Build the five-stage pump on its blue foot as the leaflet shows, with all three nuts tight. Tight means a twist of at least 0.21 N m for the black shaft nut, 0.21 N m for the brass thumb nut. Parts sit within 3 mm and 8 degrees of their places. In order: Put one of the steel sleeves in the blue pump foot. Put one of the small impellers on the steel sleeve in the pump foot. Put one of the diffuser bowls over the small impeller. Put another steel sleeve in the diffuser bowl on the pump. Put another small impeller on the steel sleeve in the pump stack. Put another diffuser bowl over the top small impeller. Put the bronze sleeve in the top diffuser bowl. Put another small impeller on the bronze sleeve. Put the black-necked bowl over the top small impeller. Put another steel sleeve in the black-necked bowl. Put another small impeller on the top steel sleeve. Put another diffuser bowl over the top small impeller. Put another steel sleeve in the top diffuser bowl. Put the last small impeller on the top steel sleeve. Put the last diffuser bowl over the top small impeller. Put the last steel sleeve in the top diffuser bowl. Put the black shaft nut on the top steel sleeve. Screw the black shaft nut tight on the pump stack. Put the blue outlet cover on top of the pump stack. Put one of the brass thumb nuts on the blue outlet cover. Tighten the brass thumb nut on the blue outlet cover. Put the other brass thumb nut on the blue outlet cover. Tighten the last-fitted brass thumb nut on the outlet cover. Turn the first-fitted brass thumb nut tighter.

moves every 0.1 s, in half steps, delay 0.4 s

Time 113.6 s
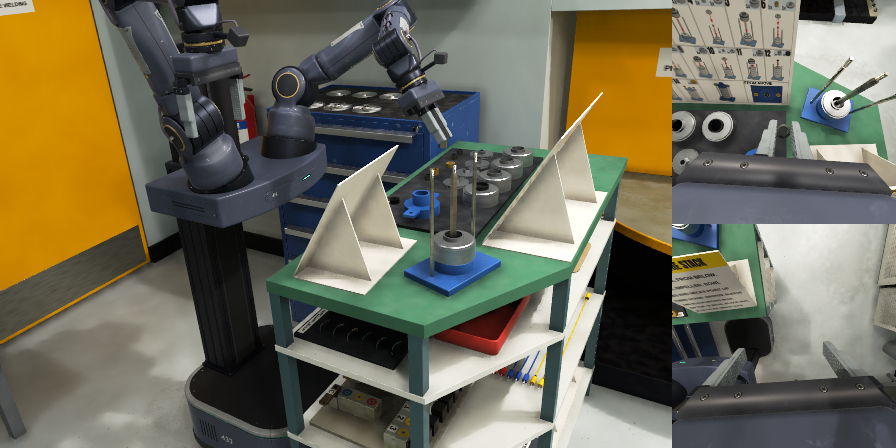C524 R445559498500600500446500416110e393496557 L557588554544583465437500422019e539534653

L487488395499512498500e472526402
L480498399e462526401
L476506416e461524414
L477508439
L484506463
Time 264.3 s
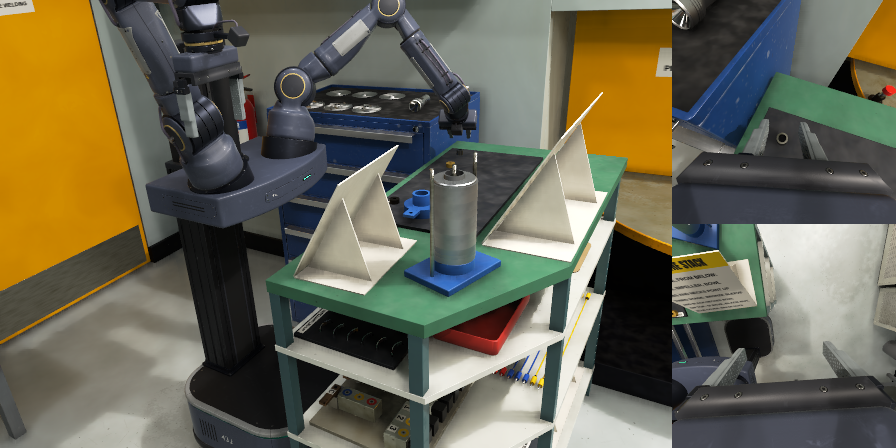C524 R445559498500600500446500416110e393496557 L592630698522568570596500470042e535528675

L497528499
L498510501
hold
L498498501500500500460
L497498499500500500460
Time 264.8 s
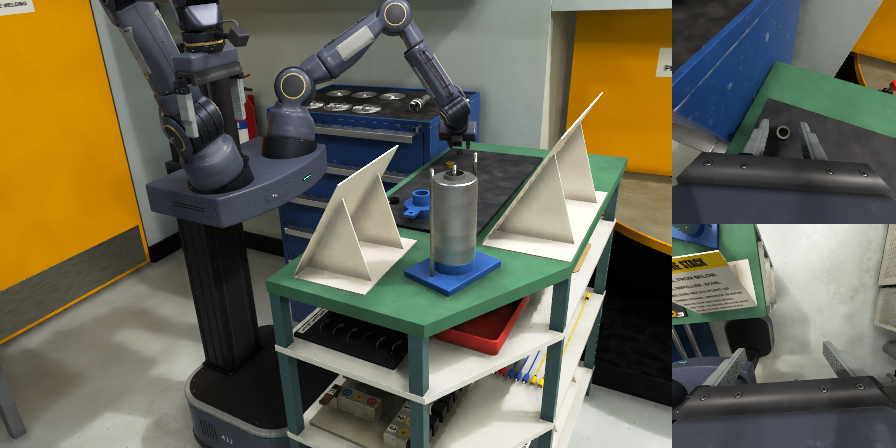C524 R445559498500600500446500416110e393496557 L592641698522568570596500470042e540536673

L497498499500500500460
hold
L498498501500500500463
hold
hold
hold
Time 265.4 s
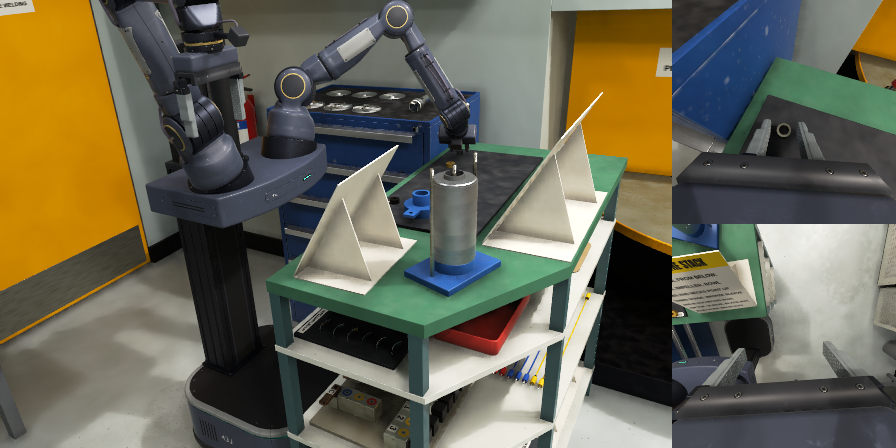C524 R445559498500600500446500416110e393496557 L592641698522568570595500470023e540536673

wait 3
L498472501
L498444497
L496420482500504500500
L491416463500510500500
L489428436500522500500e462446495
L486446412500532500500e466456491
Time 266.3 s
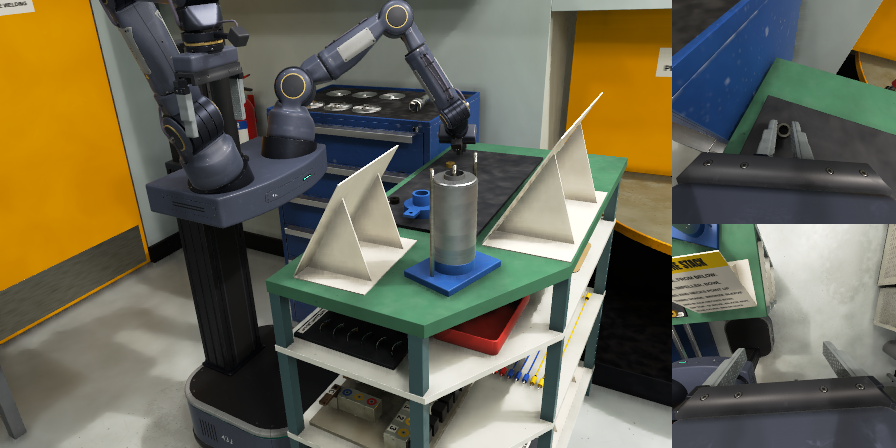C524 R445559498500600500446500416110e393496557 L592636698522568570595500470019e538532674

L484458395500538500500
L482464391500538500500
L483466388500538500500
L482466391500538500500
L482466391500538500500
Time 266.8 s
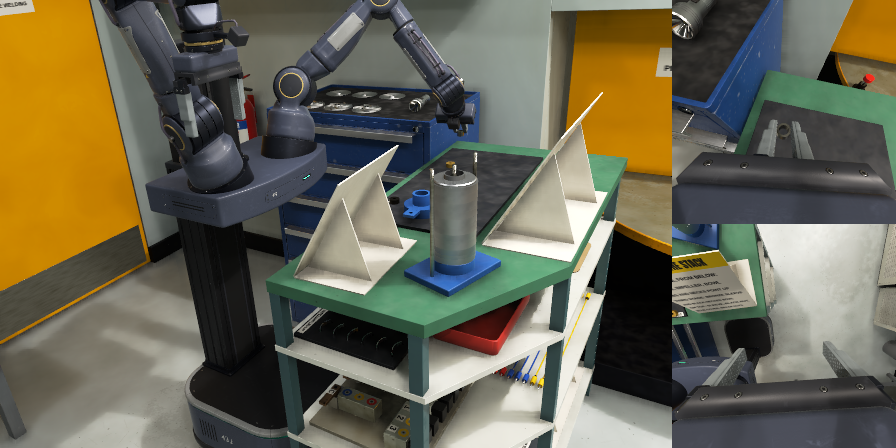C524 R445559498500600500446500416110e393496557 L589620680536568564587500451019e528519672

L481466389500538500500
L481466389500538500500
L479468391498536501500
L480466388498538501500e491492485
L481466389500538500500
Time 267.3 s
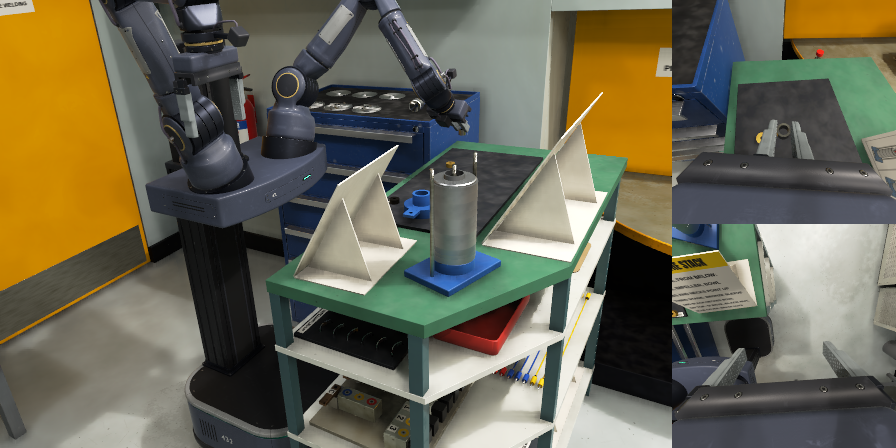C524 R445559498500600500446500416110e393496557 L585612654554568550568500426019e522512665

L481466389499538498500
L479468391499538498500
L477466387500538500500
L476464385500538500500
L478466389498538501500
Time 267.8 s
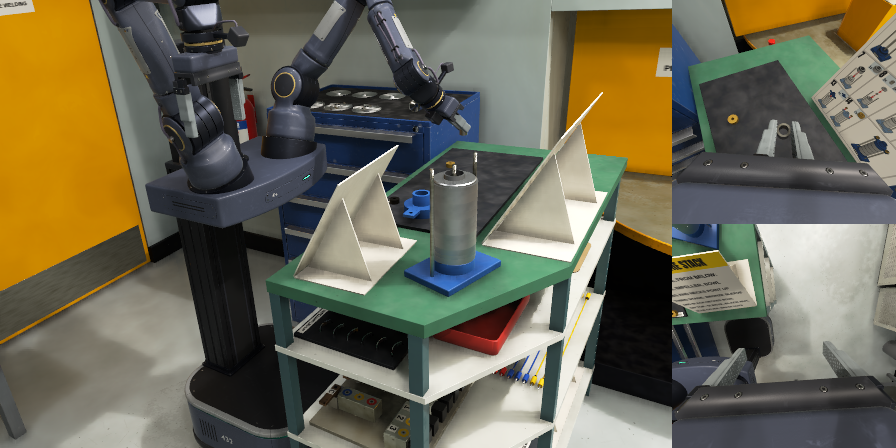C524 R445559498500600500446500416110e393496557 L581603625567568529539501408019e519510660

L478466389498538501500
L477466387499538498500
L475466388499538498500e506508475
L475466391500538500500
L477466390498538501500
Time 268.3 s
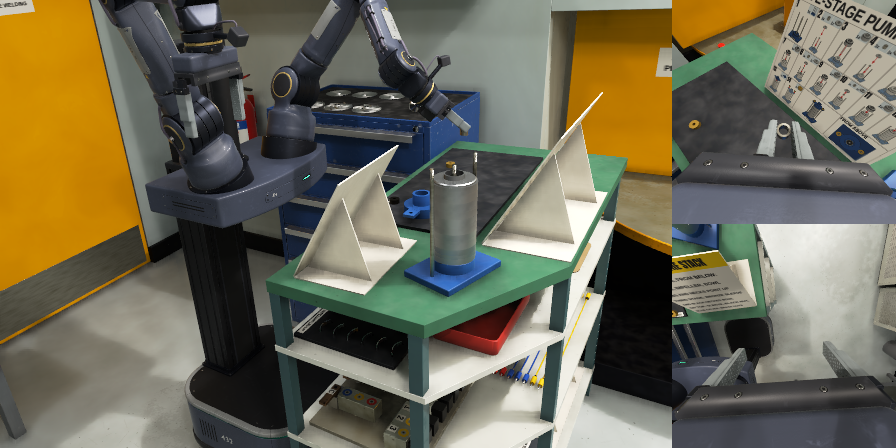C524 R445559498500600500446500416110e393496557 L574594592573569502503500400019e518509654

L474466389498538501500
L473464388497540499500
L474468389499540498500
L473470388499538498500
L468476388500536500500e514534451
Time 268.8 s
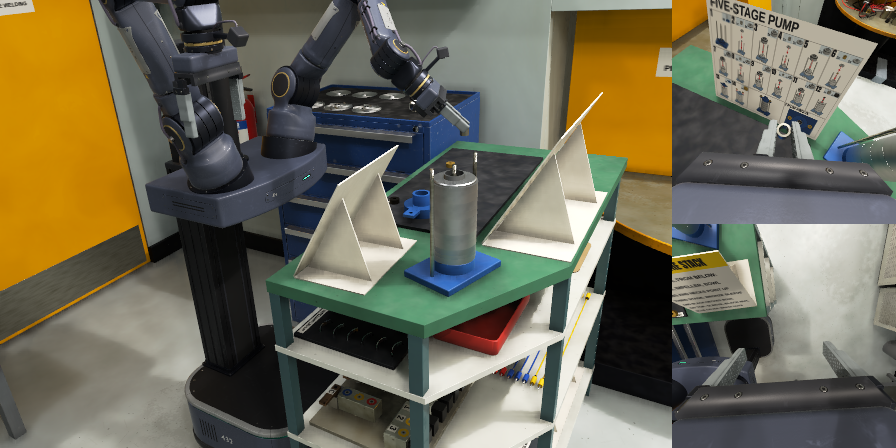C524 R445559498500600500446500416110e393496557 L569586566570569480473500404019e519512646

L465484390498530501500e514538442
L465498394497518499500e502540428
L466504399
L470510417
L475510438
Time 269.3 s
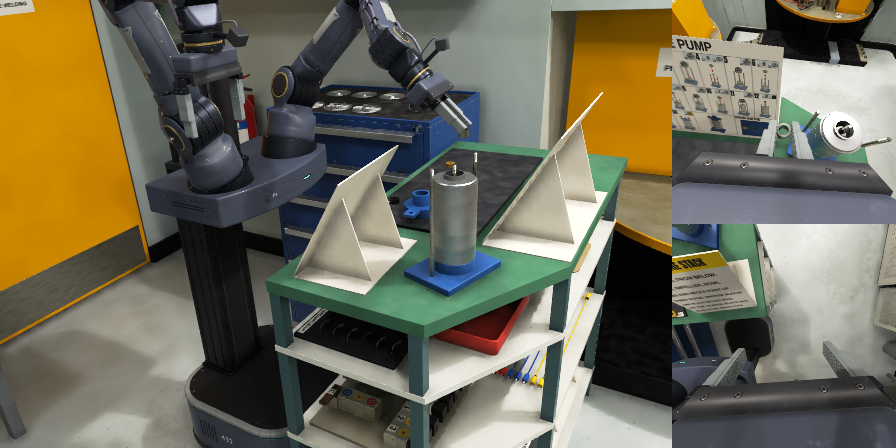C524 R445559498500600500446500416110e393496557 L561579536560569459443501418019e521519634

L483508461
L489504479500500500500
hold
L498498501
hold
